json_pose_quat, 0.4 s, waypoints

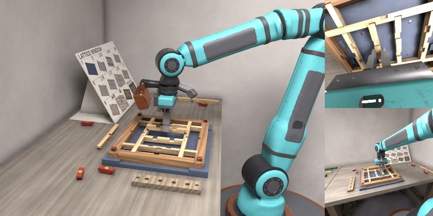R 440 85 853, 0 0 -100, 11 99 0, 13. Camera 398 1089 1264, 5 -95 -32, -100 -7 4
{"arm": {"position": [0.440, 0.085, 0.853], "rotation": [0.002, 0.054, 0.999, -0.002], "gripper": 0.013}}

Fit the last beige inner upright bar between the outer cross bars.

{"arm": {"position": [0.439, 0.085, 0.842], "gripper": 0.000}}
